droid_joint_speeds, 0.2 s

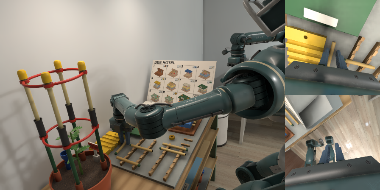R joints 118 63 -102 131 -72 91 65, 329 -228 194, 0 1 -100, 3 -100 -1, 18. L joints 73 64 -80 80 -97 83 -49, 493 438 31, 1 0 -100, -91 -42 -1, 23. Torso joints 304. Base. Camera -202 807 566, 75 -54 -37, -61 -78 -11

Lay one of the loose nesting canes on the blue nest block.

[0.00, 0.00, 0.00, 0.00, 0.00, 0.00, 0.00, 0.84, -0.05, -0.02, -0.01, -0.03, -0.01, -0.06, -0.01, 0.79, 0.000, 0.000, 0.000, 0.00]
